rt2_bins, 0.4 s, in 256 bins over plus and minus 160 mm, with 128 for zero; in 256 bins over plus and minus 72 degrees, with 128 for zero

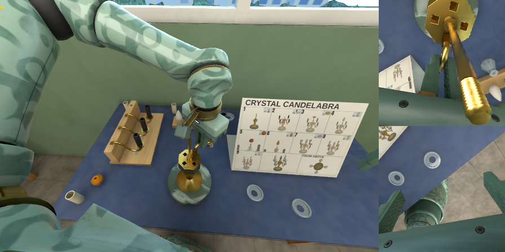R 408 -341 279, 1 0 -100, -20 -98 0, 110. L 386 80 228, 0 0 -100, 45 89 0, 8. Base. Head 21 48. Camera 151 28 564, 63 24 -74, 36 -93 0

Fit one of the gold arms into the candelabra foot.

0 128 128 128 128 128 128 0 129 128 122 128 128 128 255 128 128 128 128 128
